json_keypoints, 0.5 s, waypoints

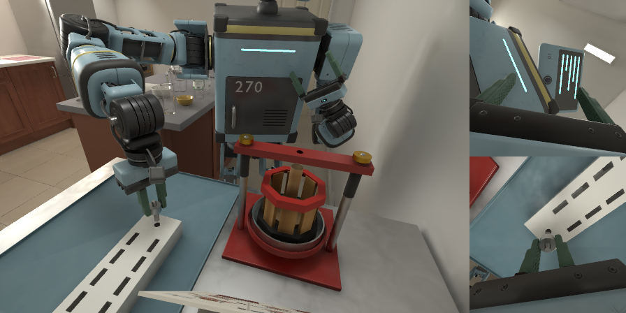R 502 -298 982, 0 0 -100, 66 -75 0, 27. L 193 113 1234, -18 -58 79, 57 59 56, 110. Base. Camera 897 -156 1337, -86 7 -50, 6 100 3
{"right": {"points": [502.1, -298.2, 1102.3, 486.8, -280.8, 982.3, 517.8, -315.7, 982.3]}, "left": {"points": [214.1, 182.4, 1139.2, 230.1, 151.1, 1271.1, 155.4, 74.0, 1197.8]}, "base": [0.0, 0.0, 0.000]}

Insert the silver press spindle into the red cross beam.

{"right": {"points": [505.6, -260.1, 1174.1, 488.8, -255.2, 1054.1, 523.0, -264.3, 1054.2]}, "left": {"points": [214.3, 182.5, 1138.8, 230.5, 151.2, 1270.6, 155.8, 74.0, 1197.4]}, "base": [0.0, -0.1, 0.000]}
